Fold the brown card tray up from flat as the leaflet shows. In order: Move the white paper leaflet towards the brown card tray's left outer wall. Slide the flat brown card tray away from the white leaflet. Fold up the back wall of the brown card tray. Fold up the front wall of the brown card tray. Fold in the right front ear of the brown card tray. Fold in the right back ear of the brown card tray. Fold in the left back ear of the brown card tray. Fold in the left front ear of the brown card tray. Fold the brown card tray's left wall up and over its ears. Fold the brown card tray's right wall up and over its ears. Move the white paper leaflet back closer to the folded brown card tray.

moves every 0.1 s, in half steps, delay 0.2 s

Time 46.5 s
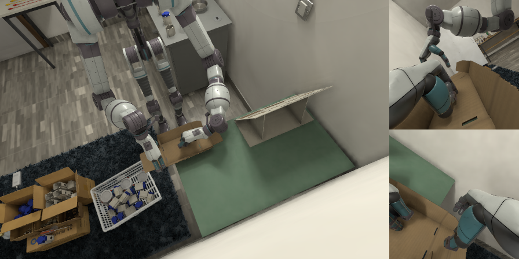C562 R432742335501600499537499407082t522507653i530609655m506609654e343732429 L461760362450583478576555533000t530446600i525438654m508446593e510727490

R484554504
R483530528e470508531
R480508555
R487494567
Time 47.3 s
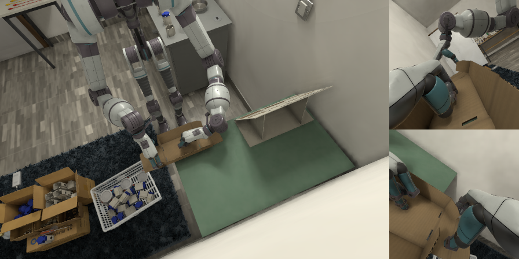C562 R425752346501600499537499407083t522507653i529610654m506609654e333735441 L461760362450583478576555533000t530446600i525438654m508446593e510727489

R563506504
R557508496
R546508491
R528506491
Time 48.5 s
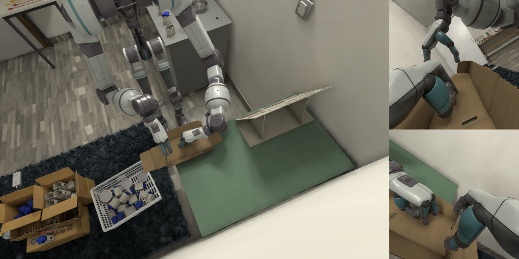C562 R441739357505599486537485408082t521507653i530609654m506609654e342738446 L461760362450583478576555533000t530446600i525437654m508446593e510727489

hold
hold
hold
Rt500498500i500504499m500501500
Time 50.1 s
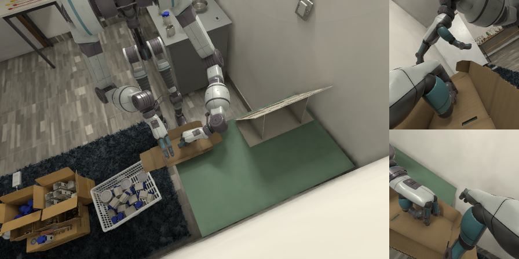C562 R441738359506598484537482409119t521456630i530659631m506660632e341738448 L461760362450583477576555533000t530446600i525437654m508446593e510727489

R495496532487500494500t500511509i500489509m500489509 L501426482498482499500i500498501
R495504530487500494500t500511508i500489509m500489509 L510440467500480500500i500501500
R496510522487500494500t500509506i500496504m500495504 L523452442500476500500i500503499
R496514515487500496500i500496503m500496503 L531468422500472500500
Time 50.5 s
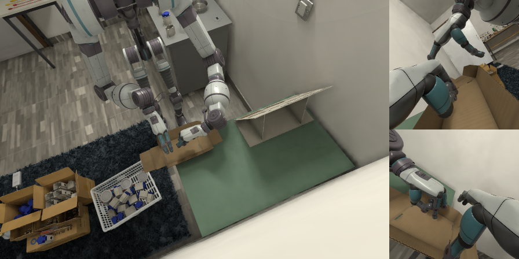C562 R441737364510597476536474410119t521466639i530649640m506649642e337739456 L461750359453584474574554541000t530445600i525437655m508446593e511727491

R497516512487500496500t501500500i500495502m500497500 L533488414499470502500
R499520510487500494500t500491494i500498501m500499501 L533504416498470501500
R498526506489500495500t500495496e477498529 L531518424498468499500
R499534504491500495500t500501501e478496525 L522540446499474498500
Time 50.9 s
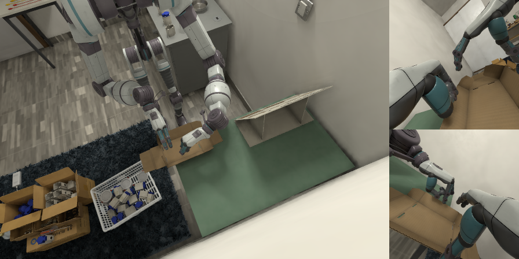C562 R440739367513593466535464413119t521475645i530642646m506642647e332739464 L467742343458584466564554554000t530445600i526440654m508446593e511725484

R499542502491500495500t500504502 L509566478499486498500
R505530491492500498500t500505503m500499500 L498558506
R509506476498500499500t500511503i500492503m500495501 L491524524
R514488465504500501500t500499500i500500501m500499500 L487496532500498500500
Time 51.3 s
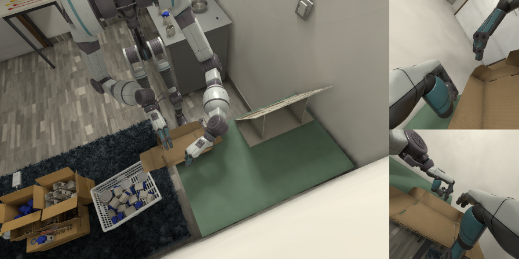C562 R440745368517590459533456417119t522472644i530641646m506642647e328739470 L472749331465584459555554564000t530445600i526440654m508446593e506726480

R516488461506500502500t500505502i500497501m500498501 L486494533
R518492461508500502500t502496499i500504498m500503499 L486498533
R518494461511500505500t502499500m500502500 L487498532
R513502468517500507500i500503499 L488502526
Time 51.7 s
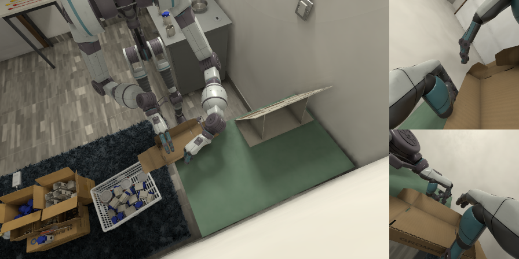C562 R443745361516590460534457416119t521475645i530639648m506640648e332739464 L470750337465584458554554564000t530445600i526440654m508446593e505728486

R509516478526500510500e530496440 L494506513
R506524485532500513500e532494441 Li500501500
R506524487533500514500
R507524492533500514500
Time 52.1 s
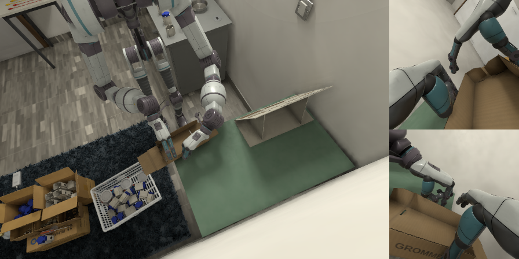C562 R445746355511595472536470412119t520473645i530641646m506642648e338739453 L468749342466584459554554565000t530445599i526440654m508446593e506729490

R504526493533500514500t503501501
R504518495526500510500t503502501 Lt500501501i500501500
R503508497
Lt500502501i500501500
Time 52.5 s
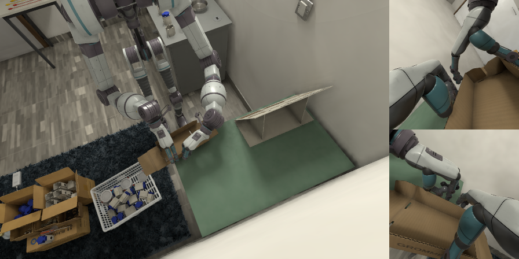C562 R445751355501600496538496408119t521473645i530641647m506642648e346737442 L468749342465584459554554565000t530444599i526440654m508446593e506729490

Rt502503501
hold
Rm500499500
Rt500501500i500496503m500495503 L511506497498496501500t501502501i500501500
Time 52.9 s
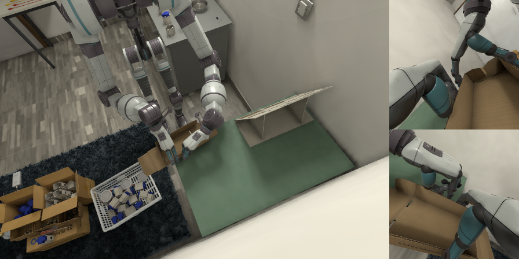C562 R445752355500600502538501408119t522474645i530641647m506642648e348737440 L468749342465584459554554565000t529445599i526440654m508446593e506729490

R502500501t499500500i500495503 L532500491498490501500
Rt500499500i500494504m500495503 L547496489498486501500
R499498502t500501501i500498501m500500499 L552490494500484500500t500499500
R497500503498502499500t500508503i500495502m500499500 L549492504500482500500i500499500
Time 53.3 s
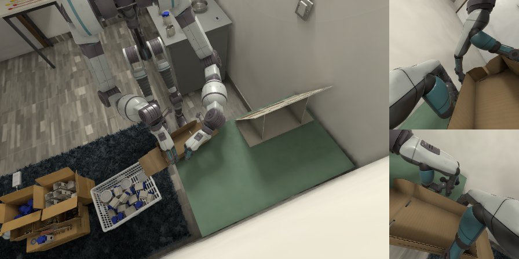C562 R446752355500600501538501407119t521474645i530639649m506638650e348737440 L472749340467584457551554567000t530447600i526441653m508446593e506729491

R497500503t500514505i500492502m500497500 L549494510500482500500
R499500504t500516505i499489503m500495501 L549496516498480499500
Rm500495501 L550494523498480499500
R514500508499496502500t500512504i500492503m500494502 L556502537500482500500
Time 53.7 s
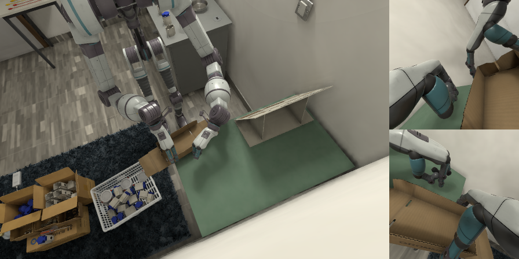C562 R445752355500600500537500407119t521480647i530634651m506636650e348737441 L483747341473584453542554573000t530446600i526441653m508446593e508729495

R539498518498490501500t500512503m500494502e509496484 L564504552500484500500
R548500522500486500500i500491503m500493502e503492474 L570508560500486500500
R535502516500486500500t499510502e500492479 L571510562500488500500
R517506507500490500500 L571508563501488498500
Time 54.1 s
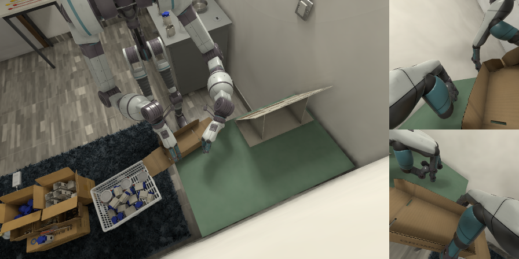C562 R450751357500600500541500409119t522483649i530634650m506636651e349737440 L496747350479584450532555577000t530446600i526441653m508446593e510729506

R506512502 L569510562501488498500
R500512500 L551508546500490500500
R499512502 L523504521
R500510500t498508501i500489504m500491502
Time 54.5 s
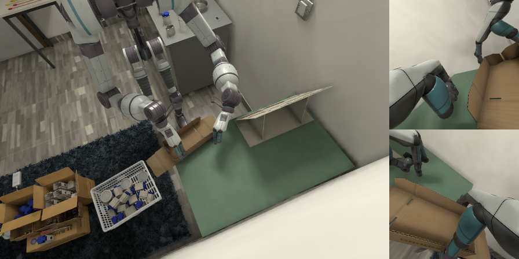C562 R454752359500600499547499412119t523483649i529635650m506636651e349736437 L511748363484584448526554580000t530446600i526441653m508446593e514727521

hold
L501502498
hold
L502502499
Rt497507501i501488504
